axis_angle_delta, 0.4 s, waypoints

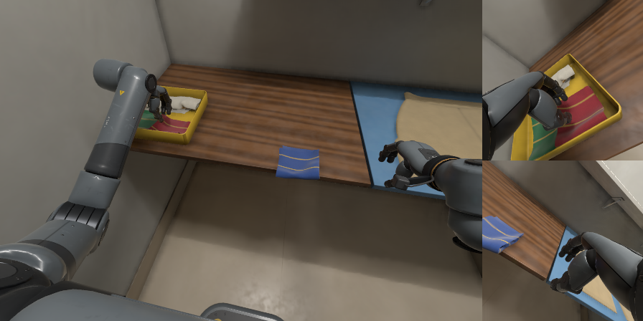R 514 -279 118, 25 0 -97, 97 0 25, 50, tips 17 13 124, 27 80 125, 6 80 125, -13 40 67. L 648 390 81, 0 -2 -100, -100 -1 0, 25, tips 17 -26 123, 25 -68 124, 6 -68 124, -13 -40 66. Base. Head 11 50. Camera 125 15 547, 62 13 -77, 20 -98 0

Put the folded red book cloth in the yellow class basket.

right position: 0.0 0.0 0.0; gripper: 5.0; thumb: 0.0 0.0 0.0; index: 0.0 -0.1 0.0; middle: 0.0 -0.1 0.0; ring: 0.0 0.0 0.0
left position: 1.9 -0.1 -2.2; rotation: 0.20 -0.98 0.00 1.0; gripper: 2.6; thumb: 0.0 0.1 0.1; index: 0.0 0.0 0.0; middle: 0.0 0.0 0.0; ring: 0.0 -0.1 0.0
base: 0.0 0.0 0.0
